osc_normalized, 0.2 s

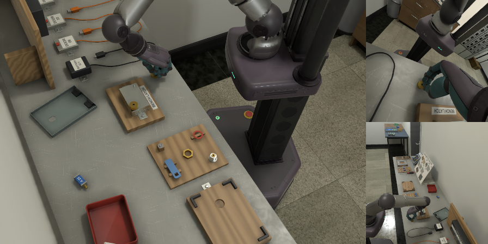R 407 70 23, 0 0 -100, -100 -4 0, 0, tips 16 44 120, 23 56 123, 6 55 122, -10 43 56, -22 42 51. Base. Camera 526 983 1013, -14 -58 -80, -99 16 6

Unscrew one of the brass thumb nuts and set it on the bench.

[0.002, 0.001, -0.002, 0.000, -0.003, 0.014, 0.68, -0.004, -0.083, 0.019, 0.007, 0.057, 0.011, 0.000, 0.057, 0.011, 0.001, -0.009, 0.026, -0.001, -0.008, 0.018, 0.000, 0.000, 0.000]
